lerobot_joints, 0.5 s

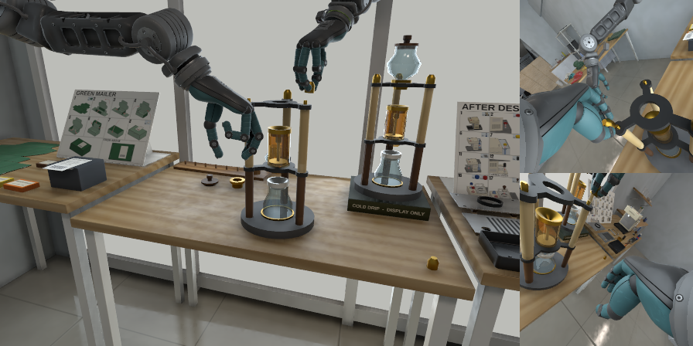R joints -9 29 -34 112 36 -54 -32, 323 -71 997, 0 0 -100, 42 91 0, 33, tips 15 23 124, 23 71 126, 6 71 126, -10 40 66. L joints 31 75 -81 137 50 -30 -10, 252 146 1108, 1 -6 -100, -27 96 -6, 13, tips 16 -31 124, 24 -59 125, 6 -61 126, -10 -42 56. Torso joints 659. Base. Camera 860 -290 1146, -84 44 -32, 46 89 1
{"right_j1.pos": -9.3, "right_j2.pos": 28.6, "right_j3.pos": -34.4, "right_j4.pos": 111.6, "right_j5.pos": 36.0, "right_j6.pos": -54.0, "right_j7.pos": -31.9, "right_grip.pos": 35, "right_thumb_x.pos": 15.3, "right_thumb_y.pos": 22.7, "right_thumb_z.pos": 124.3, "right_index_x.pos": 23.5, "right_index_y.pos": 71.3, "right_index_z.pos": 125.5, "right_middle_x.pos": 6.4, "right_middle_y.pos": 71.1, "right_middle_z.pos": 125.5, "right_ring_x.pos": -9.9, "right_ring_y.pos": 40.1, "right_ring_z.pos": 65.7, "left_j1.pos": 31.2, "left_j2.pos": 75.4, "left_j3.pos": -81.0, "left_j4.pos": 136.8, "left_j5.pos": 50.2, "left_j6.pos": -29.7, "left_j7.pos": -9.9, "left_grip.pos": 14, "left_thumb_x.pos": 15.7, "left_thumb_y.pos": -31.4, "left_thumb_z.pos": 124.4, "left_index_x.pos": 23.6, "left_index_y.pos": -58.7, "left_index_z.pos": 125.0, "left_middle_x.pos": 5.7, "left_middle_y.pos": -60.6, "left_middle_z.pos": 125.7, "left_ring_x.pos": -9.9, "left_ring_y.pos": -42.2, "left_ring_z.pos": 55.9, "t1.pos": 659.2, "forward.pos": 0.0, "left.pos": 0.0, "turn_left.pos": 0.0}

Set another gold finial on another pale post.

{"right_j1.pos": -9.3, "right_j2.pos": 28.6, "right_j3.pos": -34.4, "right_j4.pos": 111.6, "right_j5.pos": 36.0, "right_j6.pos": -53.9, "right_j7.pos": -31.9, "right_grip.pos": 35, "right_thumb_x.pos": 15.1, "right_thumb_y.pos": 22.3, "right_thumb_z.pos": 124.5, "right_index_x.pos": 23.4, "right_index_y.pos": 71.5, "right_index_z.pos": 125.6, "right_middle_x.pos": 6.4, "right_middle_y.pos": 71.4, "right_middle_z.pos": 125.7, "right_ring_x.pos": -10.0, "right_ring_y.pos": 40.6, "right_ring_z.pos": 64.9, "left_j1.pos": 30.5, "left_j2.pos": 74.6, "left_j3.pos": -81.4, "left_j4.pos": 136.7, "left_j5.pos": 49.4, "left_j6.pos": -29.5, "left_j7.pos": -10.1, "left_grip.pos": 0, "left_thumb_x.pos": 15.7, "left_thumb_y.pos": -48.4, "left_thumb_z.pos": 119.4, "left_index_x.pos": 22.2, "left_index_y.pos": -51.5, "left_index_z.pos": 122.4, "left_middle_x.pos": 5.7, "left_middle_y.pos": -49.6, "left_middle_z.pos": 120.7, "left_ring_x.pos": -9.9, "left_ring_y.pos": -42.7, "left_ring_z.pos": 55.8, "t1.pos": 659.3, "forward.pos": 0.1, "left.pos": 0.1, "turn_left.pos": 0.0}
